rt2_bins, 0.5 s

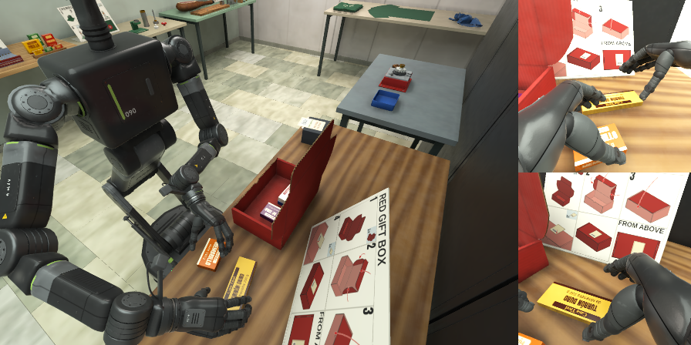R 575 -251 78, -3 57 -82, 95 27 15, 96, tips 15 -9 123, 21 101 126, 4 103 125, -13 104 122, -28 101 104. L 447 -178 66, 34 -62 -70, -94 -28 -20, 88, tips 15 4 125, 21 -98 126, 4 -99 125, -12 -100 121, -27 -97 106. Base. Camera 754 -370 712, -39 59 -71, 84 54 -1

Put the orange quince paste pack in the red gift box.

0 128 128 128 128 128 128 0 128 128 128 128 128 128 128 128 128 128 128 128 128 128 128 127 130 99 128 128 128 65 128 123 128 128 131 129 128 130 128 128 132 128 128 130 129 128 128 128
